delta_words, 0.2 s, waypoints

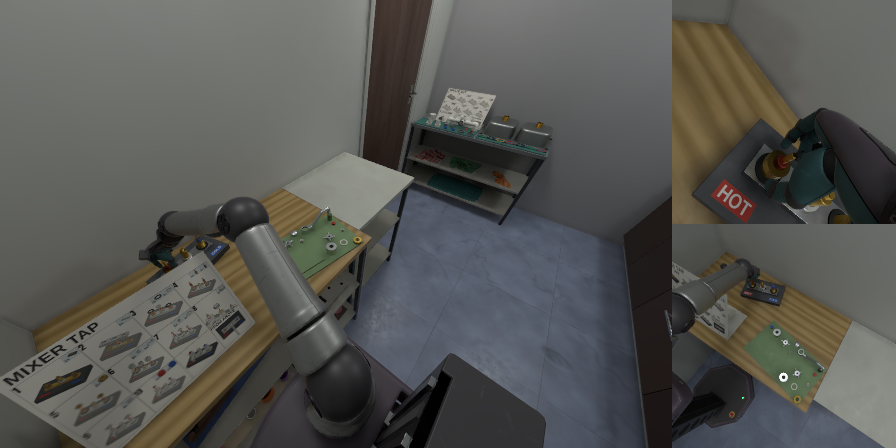R -598 672 496, -4 100 -7, -98 -2 21, 28, tips 15 17 124, 15 76 125, 6 44 74, -10 40 66, -21 39 59. Base. Camera 756, 0 68 73, 100 0 0

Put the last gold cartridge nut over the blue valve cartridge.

R right 12 up 49 away 3 cw 1 open 1t500500500i500500500m500500500r500500500l500500500 B500500500
